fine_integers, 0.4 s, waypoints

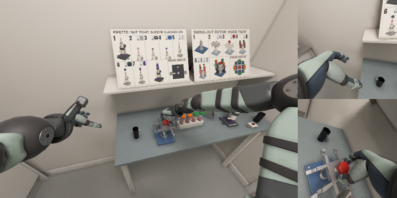R 524 -207 148, -1 0 -100, 89 46 -1, 43, tips 13 11 105, 20 67 106, 5 67 106, -9 34 56. L 426 132 341, 43 -48 -77, -74 -67 0, 72, tips 12 3 105, 20 -81 105, 5 -81 105, -8 -34 56. Base. Head -12 35. Camera 139 -19 611, 80 -17 -58, -21 -98 0
52446,-20715,14778,-16341,-26750,97,4266,1288,1148,10472,1976,6651,10571,545,6697,10557,-870,3380,5560,42587,13217,34145,24868,-10948,8983,7191,1212,332,10456,1991,-8114,10549,539,-8123,10541,-829,-3400,5552,0,0,0,-2090,6120

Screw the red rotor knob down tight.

52375,-20751,14673,-3928,-31096,-6,3255,1291,1776,10429,1973,6243,10520,543,6306,10506,-770,3380,5560,42603,13225,34143,24864,-10939,8990,7190,1218,329,10459,1986,-8111,10542,535,-8143,10541,-827,-3400,5562,-1,2,-1,-2106,6144
